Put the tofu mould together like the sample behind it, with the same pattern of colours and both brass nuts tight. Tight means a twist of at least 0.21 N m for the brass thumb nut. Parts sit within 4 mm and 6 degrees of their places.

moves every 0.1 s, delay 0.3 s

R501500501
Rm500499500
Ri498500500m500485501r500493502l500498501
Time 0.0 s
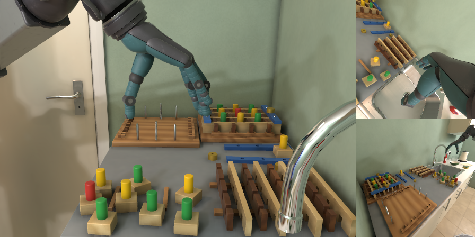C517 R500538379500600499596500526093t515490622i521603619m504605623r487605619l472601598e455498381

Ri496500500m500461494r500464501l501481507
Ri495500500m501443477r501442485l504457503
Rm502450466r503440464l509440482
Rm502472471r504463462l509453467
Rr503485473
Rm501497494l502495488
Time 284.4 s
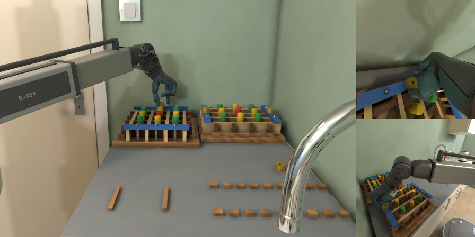C517 R491585579501600499571500570023t508516622i515572623m506536587r491532578l482532570e459538536

R511499482t499500500
R519500482t497499500
R518500479
R522500496t499499500i499491500
R526500518i500491499
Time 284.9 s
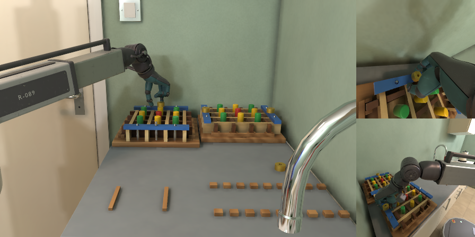C517 R486585575501600500571499570019t517524622i516578623m506536587r491532578l482532570e453538532

R512500523i500498500
R491500516i500501500
R483500516
R484500519t507503500i500501500
R479500502t509508500i500501500
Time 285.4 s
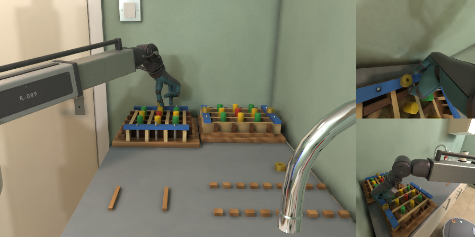C517 R494585577501600499571500570018t511521622i515571623m506536587r491532578l482532570e462538534

R475500481t507512499
R490499475t502505500
R511499482t499500500
R520500482
R518500479
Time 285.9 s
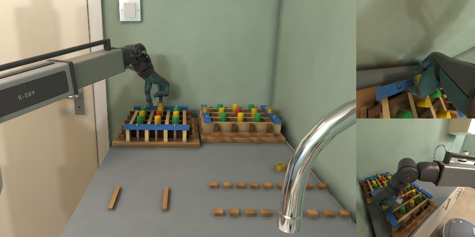C517 R483585577501600500571499570016t517524622i515572623m506536587r491532578l482532570e452538535

R522500496t499499500i499491500
R526500518i499492500
R512500523i500498500
R491500516i500501500
R483499516
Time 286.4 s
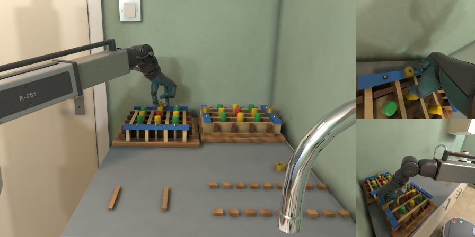C517 R492585572501600500571500570017t515523622i515572623m506536587r491532578l482532570e458538529

R484500519t507503500
R480500503t509508500
R476500482t507512499
R491499476t502505499
R511500482t499500500
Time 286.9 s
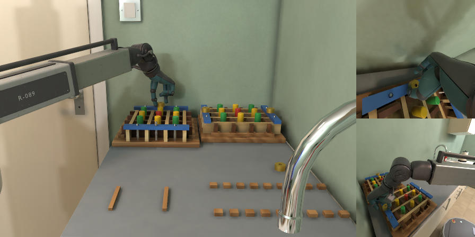C517 R488585582501600500571500570023t513516623i515572623m506536587r491532578l482532570e458538538

R519500482
R516500478
R513500490t499499500i499493499
R511500508i500493499
R504500517i500499500
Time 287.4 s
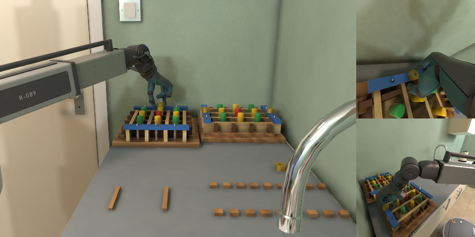C517 R488585573501600500571499570019t516523622i515578623m506536587r491532578l482532570e455538530

R495500515
R494500508i500502500
hold
R501499499
hold
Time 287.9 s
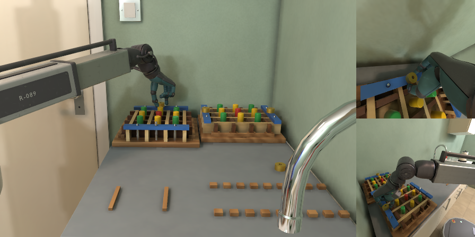C517 R489585576501600500572500570017t515523622i515572623m506536587r491532578l482532570e458538533

Rt500502500
Rt500505500i500497500
Rt500509500i500493500
Ri501491500
Rt500499500i501490499
Rt500508497i501495499m500500499
Rt502522492i503483496m500499496r500499496l501499498
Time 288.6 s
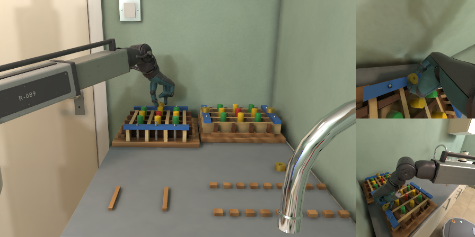C517 R489585576501600500572500570013t515525622i515569623m506536587r491532578l482532570e457538534

Rt504534485i505472490m500498496l501499496
Rt503529488i504475492m500498496r500499496l502499496
R501499499500501500500t502520493i503483496m500498496r500499496l502500496
R501499499500504500500t501517495i502486497m501498496r500499496l502500496
R501499500500507500500m501499496r500499496l501499496
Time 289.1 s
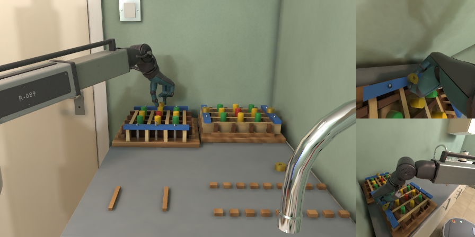C517 R489585576501600500572500570009t516527622i516565623m506536585r491531577l482532569e457538534

R501499500500509500500m500499496r500499496l500499496
R501499499500510500500m500499496r500499496l500499496
R501499499500510500500t504518494m500499496r500499496
R501500499500510500500m500499496r500499496l500501498
R502500499500510500500m500499496r500500496
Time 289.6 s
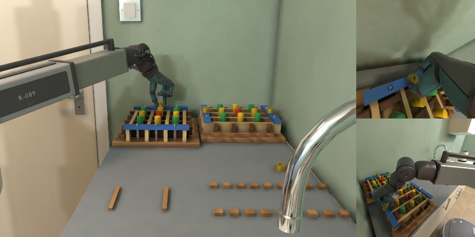C517 R489585576501600500577500563007t514527622i516565623m507533578r491529571l484531561e455538535

R502499499500510500500
R501499499500509500500m500500497r500500497
R501499500500509500500t505521493i503482496m500501498r500500497
R501500500500510500500t504518495i502486497m500501498l501500500
R501500499500510500500t505520493i502485496
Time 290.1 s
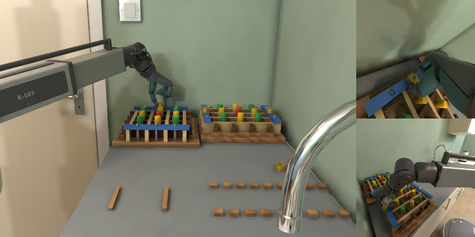C517 R489585576501600500587499548006t514527622i516565623m507531572r492529566l483531557e453538538

R501499499500510500500t506524492i502481495
R501499499500509500500t505518494i501487497
R501499500500506500500t506521492i502483495
Rt506524491i503479494
Rt507528489i504475492
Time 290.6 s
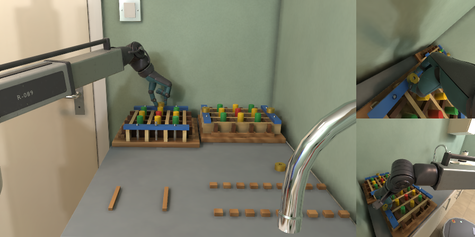C517 R489585576501600500594499535006t514527622i516565623m507532570r492529565l483531556e450538542

Rt507531486i504472490
Rt505525490i502477493
Rt501509498i499492498r500500499
R501499500500499500500t500499500i499500500r500500501
R502499499500494500500t501499500i501501500r499500500
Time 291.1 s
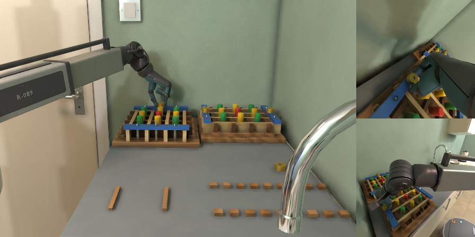C517 R489585576501600500596499528006t514528622i517565623m507532570r492529565l483531556e450538543

R502500499500488500500t501499500r500500499
R501500499500485501500i500501500r500500499
R501500499500485501500t500498499i500503500
R501500500500485500500t499497499i500504500
R501500499500485500500i500502500
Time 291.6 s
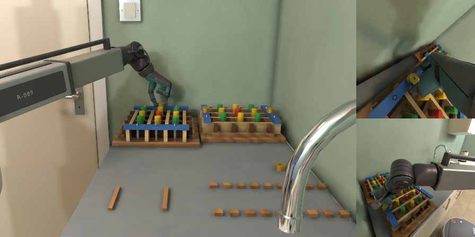C517 R489585576501600500593499536010t514525622i516567623m507532570r492528565l483531556e451538541

R501500499500485500500t500498500m500500503r500500502l500500502
R501499499500485500500i499501500m500502509r500501506l499500505
R501499499500485500500t501500500m500501507l499500510
R501500499500485501500i499501500m499502510r500500505l499500506
R501500499500485501500m499502506r499502507l500501505
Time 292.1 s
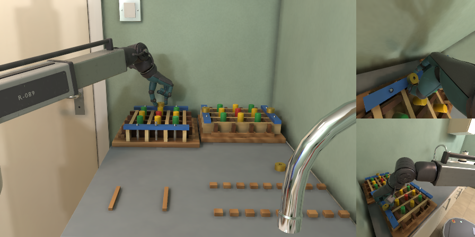C517 R489585576501600499580500559015t514522622i516570623m507532570r492528566l483531557e454538536

R501500499500485500500i500501500m500503505r499502505l500502504
R501499500501485500500m500501503r499502504l500501506
R501500499501485501500m500501503r500501502
R501500499500485501500l500500502
R501500499500486500500m500501502l500500501
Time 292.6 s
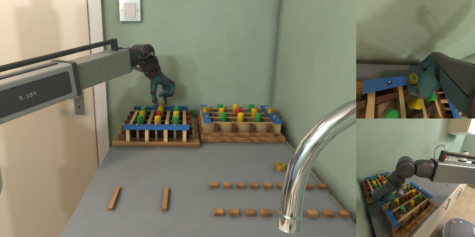C517 R489585576501600499561500579017t515522622i515572623m506535583r491530576l482532566e459538532

R501499500500491500500
hold
Rm500500501
hold
Rt500501500i499501500
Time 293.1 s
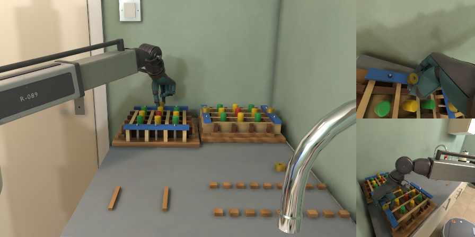C517 R489585577501600499541500591018t515522622i516572623m506537586r491532578l482532570e465538530

Rt500505500i499497500
R500500499501501500500t500508501i500494500
Rt500510500i501491499
Rt500498500i501490499
Rt501506498i501495499
Rt503520493i503483496m500498496r500499496l501500498
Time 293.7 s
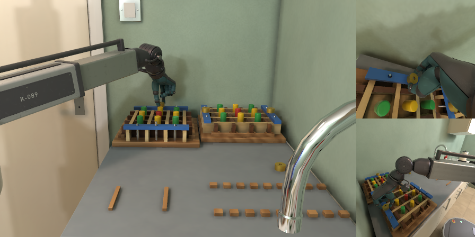C517 R489585576501600500541500591012t515526622i515568623m506537587r491532578l482532570e465538530

Rt503528489i504477493l502499496
Rt502519494i502485497m500498496r500499496
Rt502520493i502482495m500498496r500499496l502499496
R501499500500503501500t502523491i503478493m500498496r500499496l501499496
R501499500500507501500t501516495i502485497m500499496r500499496l501499496
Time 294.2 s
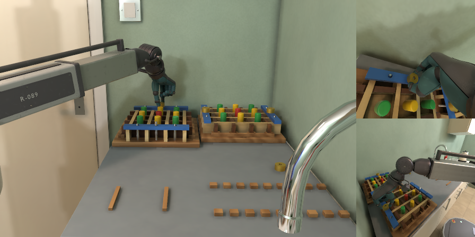C517 R489585576501600500541499591007t515528622i516565623m506535584r491531576l483531567e465538530

R501499500500509500500t502517495i502486497m500499496r500499496l501500496
R501499499500510499500t503519494i502484496m500499496r500499496
R501500499500510500500t504517495i502487497m500499496r500499496l500500498
R501500499500510500500m500499496r500499496l500500498
R502500499500510500500t505521493i503483496m500499496r500500496
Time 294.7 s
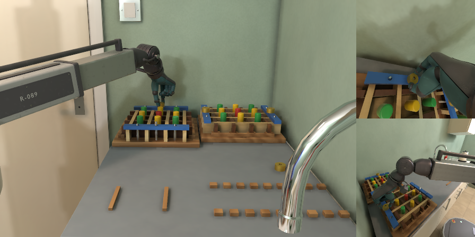C517 R489585577501600500550500587007t513527622i516565623m507533578r492529570l484530561e463538530

R501499499500510500500t506524491i503479494m500500497r500500496l500501499
R501500499500510500500t506527489i503475492m500500497l500501499
R501500500500509500500t507530487i503472490m500501498r500500497
R501499499500509500500t508533484i505469488m500501498
R501499499500510500500t509535483i505468487
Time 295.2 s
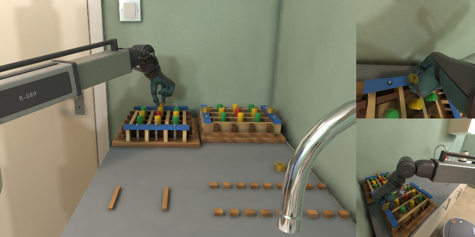C517 R489585576501600500565499576005t512528622i517565623m507532572r492529566l483531557e459538532

R501500500500510500500
R502500499500510500500t509531486i504471489r500500498
R502500499500510500500t510534483i506468487
R501500499500510500500t510535483
R501500499500510500500
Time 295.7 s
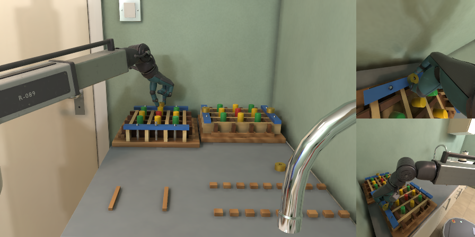C517 R489585577501600500577499564005t512528622i516564622m507533570r492528564l483531556e456538534

R501500499500510500500
R502499499500510500500
R502499499500510500500
R501500499500510500500
R501500499500509500500
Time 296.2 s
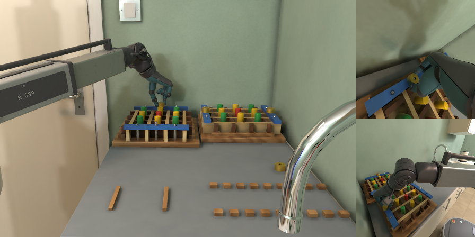C517 R489585577501600500587499550005t512528622i515564622m507533570r492528564l483531556e453538537

R501500499500507500500t512535483i506469488
R502499499500505500500
R502499499500504500500
R501500499500504500500
R501500499500504500500
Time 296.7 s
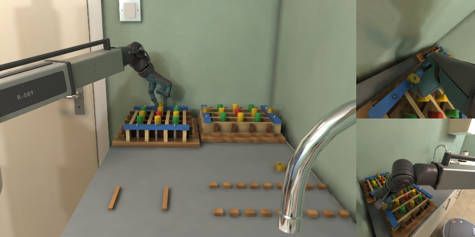C517 R489585577501600501593499537005t511528622i515564622m507533570r492528564l483531556e451538541

R502500499500504500500
R502500499500504500500
R501500499500504500500
R501500499500504500500t514535483
R501500499500504500500
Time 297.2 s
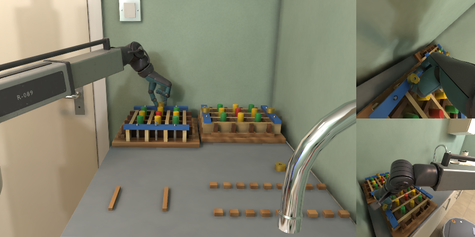C517 R489585577501600500595499532005t511528622i516564622m507533570r492528564l483531556e450538542

R501500499500504500500
R501500499500504500500
hold
hold
hold
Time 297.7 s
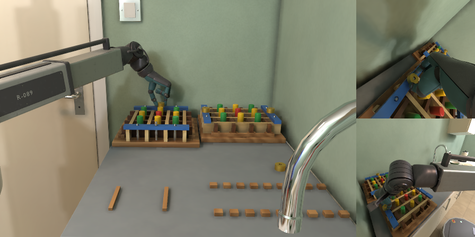C517 R489585576501600500597499526005t512528622i516564622m507533570r492528564l483531556e450538543

Rt514535482
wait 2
R501501500
hold
R501500500500501501500
hold
Rt508519494i502484496r500500499
Rt500501500i500501500r500500501
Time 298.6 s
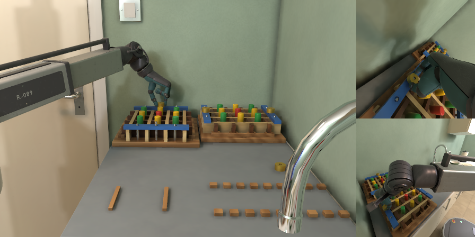C517 R489585576501600500597499525005t512528622i515564622m507533570r492528564l483531556e449538544

R501500499500497500500t500499500r499500500
R501500499499491500500r500500499
R501500499499486500500t501500500i500499500r500500499
R501500499500484500500t501499500i500501500
R502500499500485500500t500495499i500504500m500500501r500500501
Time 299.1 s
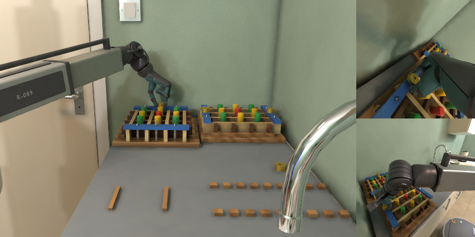C517 R489585577501600500597499526008t512527622i515567623m507533570r492528565l483531557e450538544

R502500499500485500500t501493499i500508500m500502505r500501505l500500502
R501500499500485501500t502495500i500507500m500501510l500500509
R501499499500485501500t502499500i500503500m500502512r499503507l500500506
R501499499500485500500t502502501i500499500r499501504l500500506
R501500499501485500500i500498500m500502504r499501503
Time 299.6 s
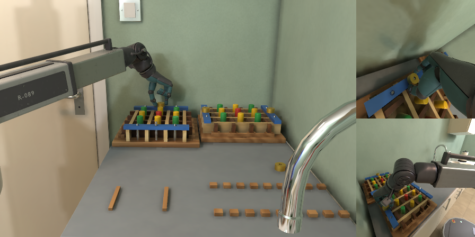C517 R489585577501600499585500553017t513521621i515573623m507534573r492529567l483531558e453538538

R501500499501485500500m499501503r500501503
R501500499500485500500t500501500m499501503r500501503l500501502
R501499499500485501500l500501502
R501499499500485501500m500501502r500500502l500501502
R501499499500485501500r500500502l500501504
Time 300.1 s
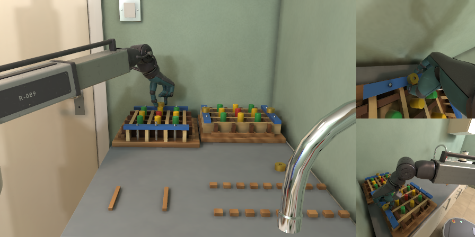C517 R489585577501600499567500574017t515522622i516573623m506536584r492531575l482531565e457538533

R501500499500485500500l500501504
R501500500500488500500l500501502
Rl500500501
Rl500500501
hold
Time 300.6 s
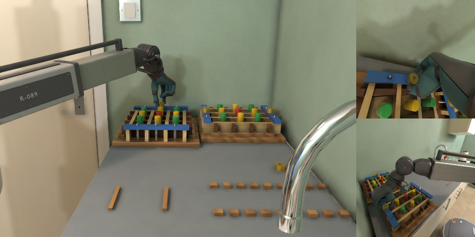C517 R489585576501600499545500589017t515523622i516573623m506537587r491532578l482532570e463538531

hold
R501500499501500500500t500503500i500499500
Rt500507500i500495500
Rt500510500i500492500
R501499499t500505500i500490499
Rt500499500i501490499
Rt501511497i501493499m500499499r500499499l501500500
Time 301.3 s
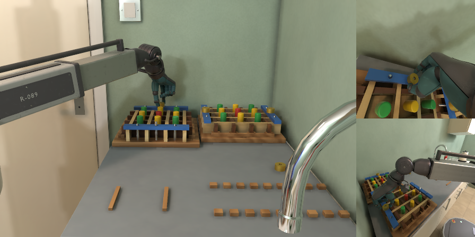C517 R489585577501600500543500590014t515525622i516571623m506537587r491532578l482532570e464538530

R501500499t502525490i503481494m500498496r500499496l501500497
Rt504537482i505469488l501499496
R501500499500501500500i506467487m500498496r500499496l502499496
R501499500500504500500m500498496r500499496l502499496
R501499500501507500500m501498496r500499496l501500496
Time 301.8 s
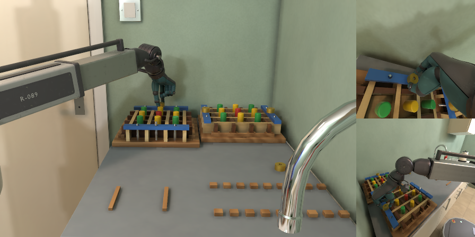C517 R489585577501600500543500590009t515527623i516565623m506536586r492531578l482532570e464538530

R501499500501509500500m501499496r500499496l501499496
R502499499500510500500t506535483m500499496r500499496l501499496
R502499499500510500500m500499496r500499496
R502499499500510500500m500499496r500499496l500500498
R502499499500510500500t509535483m500499496r500499496
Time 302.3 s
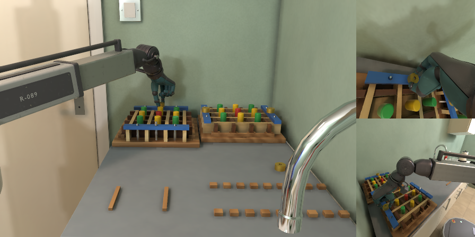C517 R488585576501600500550499587005t513529622i515565622m507533579r492530572l484531562e462538530

R502499499500510500500
R502499499500510500500m500500497r500500496l500501499
R502499499500510500500
R503499499500508500500t513535483m500501498l500501499
R503499498500506500500
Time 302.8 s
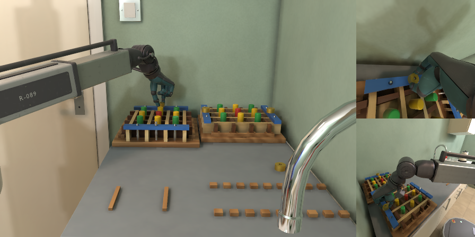C517 R488585577501600500564499577004t510529622i516565623m507532573r492528567l483530558e458538532

R503499498500505500500
R503499498500504500500t515535482m500500499r500501498
R502499498500504500500
R502499498500504500500
R503499498499504500500t517535482
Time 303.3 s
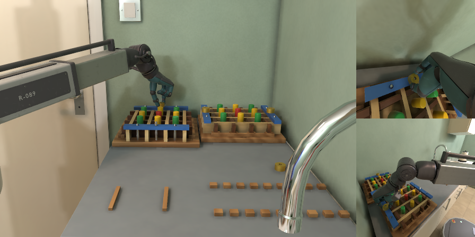C517 R488585577501600501573499569005t509529622i517564623m507533571r492528564l483531557e456538534

R503499498499504500500
R501500499501499500500
R500500499501498500500
hold
hold
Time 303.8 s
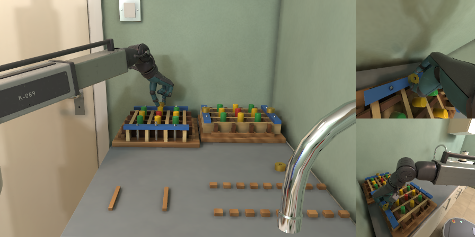C517 R488585577501600500576499565005t510529622i517564623m507532570r492529564l483531556e455538535

Rt517536482
R501499499500500500500t511523491i502480494
R501499500500499500500t502504499i500496499r500500499
R501500500500498500500t500499500i500501500r500500501
R501500499500497500500r499500500
R501496499t501500500i500501500r500500499
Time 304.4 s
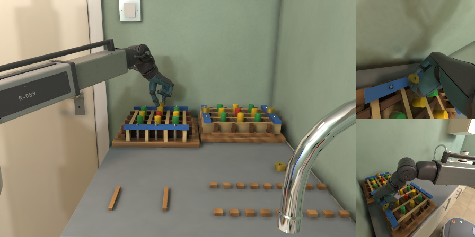C517 R488585577501600501574499567005t511529622i517565623m507532570r492529564l483531556e455538534

R501489499500499501500t501500500r500500499
R506483494500501501500t501497499i500503500
R517483481500505500500t503491499i499509500m500500503r500501506l500500502
R527486468500509500500t504492500i499510500m500502511r499501506l500499506
R534493460500511500500t503496500i499506500m499503513l500500507
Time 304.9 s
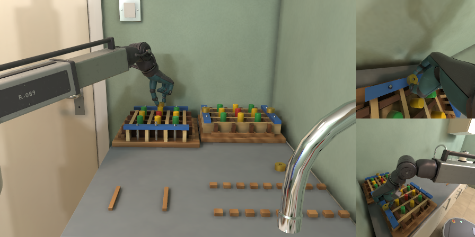C517 R488582577501600501572499570009t510526622i517567623m507532570r492529564l483531556e456537533

R537498457500512500500t502500501i499501500m499502511r499502508l500501509
R537500457500512500500i499499500m500501503r500501503l500502508
R537500457499512500500i499498500m500501503r500501503
R537500456499512500500m500501503r500500502
R537500456499512500500m500501503l500501502
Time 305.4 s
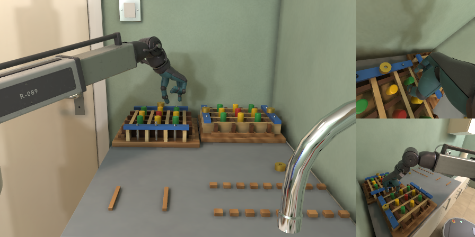C517 R501578561501600501581499558022t514519622i516577623m506535583r492530572l483531564e465532522

R537500456500512500500m500501502r500500502l500500502
R537500457500512500500
R537500457499512499500
R537500457499512499500
R537499457499513500500
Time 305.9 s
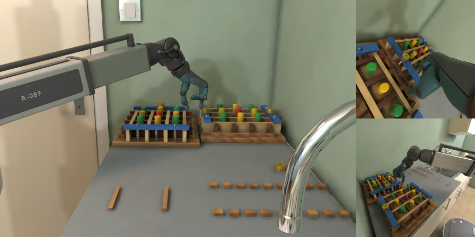C517 R522578536500600501593499537021t515520622i515575623m506536587r492531578l482532570e477532507

R537499456500512500500
R537500456500512500500
R537500456499512500500
R537500457499512500500
R537501457500512500500
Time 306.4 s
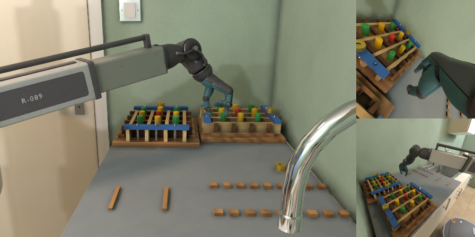C517 R541578514500600500599500517021t515520622i515575623m506536587r492531578l482532570e491532493

R536503457500512500500
R537505457499512499500
R536508457499512499500
R536512458500512500500
R534518460500512500500
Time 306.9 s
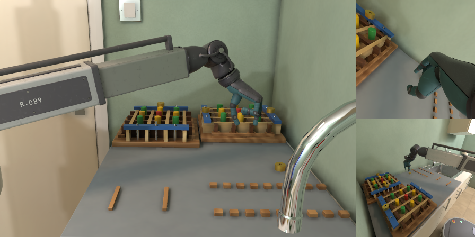C517 R559579491500600500600500495021t515520622i515575623m506536587r492531578l482532570e507532479

R530524465499510500500
R521530475499507500500
R513529484500504499500
R505523493500502499500
R501513498
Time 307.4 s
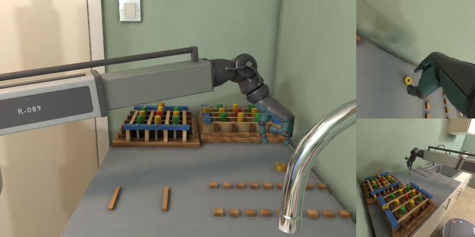C517 R576588471499600500597500475021t515520622i515575623m506536587r492531578l482532570e523539467

R500506500
hold
hold
hold
hold
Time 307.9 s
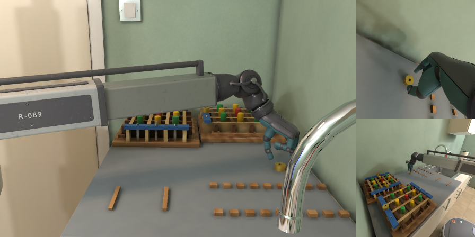C517 R578596468500600500596500473021t515520622i515575623m506536587r492531578l482532570e526548465

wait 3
R500505500
R500511500
R500513500
R501511499
R501508499
R501506499
R500503500
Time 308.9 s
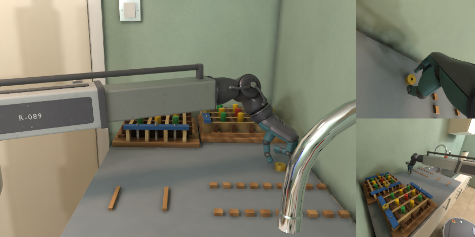C517 R578600469500600499596500473021t515520622i515575623m506536587r492531578l482532570e526551465

hold
hold
hold
Rt500504500i500497500
Rt500507500i500494500
